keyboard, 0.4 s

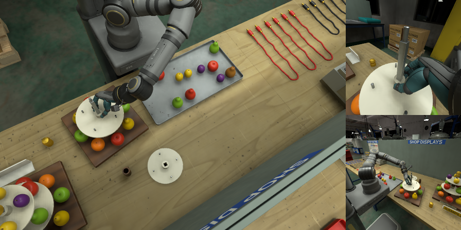R -223 780 329, -39 80 -45, -75 1 67, 22, tips 13 21 105, 17 56 105, 3 55 105. Base. Camera 909, 6 92 38, 100 -6 0

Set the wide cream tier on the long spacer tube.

> r1 z6 thumb -2 -14 3 index 0 11 2 middle 0 6 1
